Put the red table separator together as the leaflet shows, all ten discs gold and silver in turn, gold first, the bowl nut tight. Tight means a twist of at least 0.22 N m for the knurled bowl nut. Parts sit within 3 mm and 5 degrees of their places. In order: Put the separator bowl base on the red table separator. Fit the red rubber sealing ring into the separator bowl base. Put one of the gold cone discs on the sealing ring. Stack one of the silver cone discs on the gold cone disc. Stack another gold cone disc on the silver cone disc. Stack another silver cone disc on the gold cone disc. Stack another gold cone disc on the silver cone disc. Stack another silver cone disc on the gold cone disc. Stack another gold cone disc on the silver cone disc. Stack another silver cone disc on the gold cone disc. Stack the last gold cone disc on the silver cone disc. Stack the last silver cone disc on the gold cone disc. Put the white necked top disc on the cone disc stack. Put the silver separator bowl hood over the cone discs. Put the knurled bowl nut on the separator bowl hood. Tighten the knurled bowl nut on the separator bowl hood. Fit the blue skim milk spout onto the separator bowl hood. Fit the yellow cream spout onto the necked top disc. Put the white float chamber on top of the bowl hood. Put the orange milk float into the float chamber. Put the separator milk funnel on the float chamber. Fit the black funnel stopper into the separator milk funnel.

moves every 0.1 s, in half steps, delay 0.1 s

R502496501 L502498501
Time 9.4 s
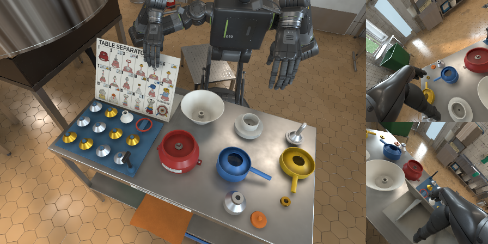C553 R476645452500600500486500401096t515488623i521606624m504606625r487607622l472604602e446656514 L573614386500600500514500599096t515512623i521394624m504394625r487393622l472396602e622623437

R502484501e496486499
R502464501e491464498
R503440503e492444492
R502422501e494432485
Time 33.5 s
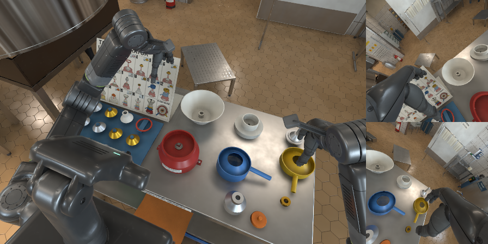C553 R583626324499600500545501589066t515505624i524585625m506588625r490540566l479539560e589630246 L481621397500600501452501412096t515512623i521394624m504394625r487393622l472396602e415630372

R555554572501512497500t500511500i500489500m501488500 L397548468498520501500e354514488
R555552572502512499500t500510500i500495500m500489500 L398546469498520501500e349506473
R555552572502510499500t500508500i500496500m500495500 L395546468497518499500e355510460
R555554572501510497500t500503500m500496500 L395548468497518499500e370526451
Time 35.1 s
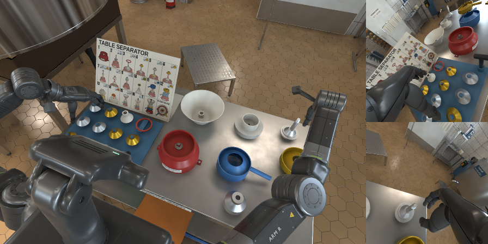C553 R627668379499600499568501574030t515524624i524569625m507569625r490540566l479539559e573635295 L413655378500600500420500440096t515512623i521394624m504394625r487393622l472396602e331633326

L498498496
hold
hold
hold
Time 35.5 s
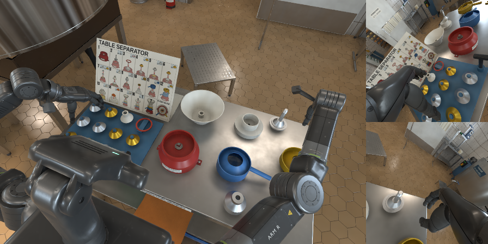C553 R628669380500600500568500573030t515524624i524569625m507569625r490540566l479539559e573635296 L413655378500600500420500440096t515512623i521394624m504394625r487393622l472396602e331632325

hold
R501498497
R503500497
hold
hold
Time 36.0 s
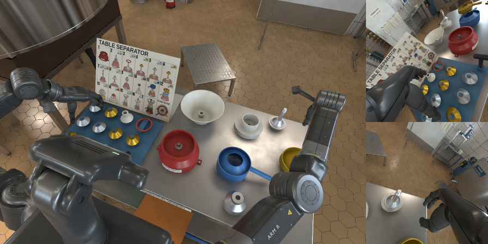C553 R628669381500600500568500573030t515524624i524569625m507569625r490540566l479539559e572635296 L413655378500600500420500440096t515512623i521394624m504394625r487393622l472396602e331632325

hold
R481486482502492499500
R464472465502484499500
R448458444500476500500 L500496496
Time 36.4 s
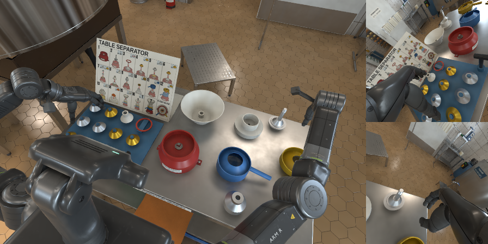C553 R626668380500600500567500575030t515524624i524569625m507569625r490540566l479539559e575636293 L413655378500600500420500440096t515512623i521394624m504394625r487393622l472396602e331632325

R432448433500470500500 L500496496
R426446427500466500500e539500414
R424446428499466503500e529494425
R425444430499466503500
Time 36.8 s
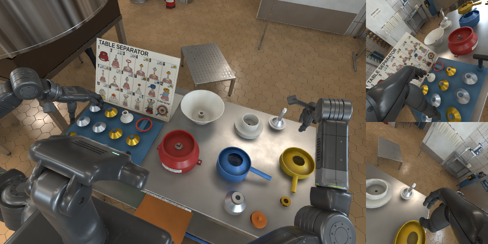C553 R611657365501600501548499588030t515524624i524569625m507569625r490540566l479539559e584640275 L413654377500600500420500440096t515512623i521394624m504394625r487393622l472396602e331632325

R425446430499464503500
R424444428499464503500
R424444428499464503500
R424442428498464501500
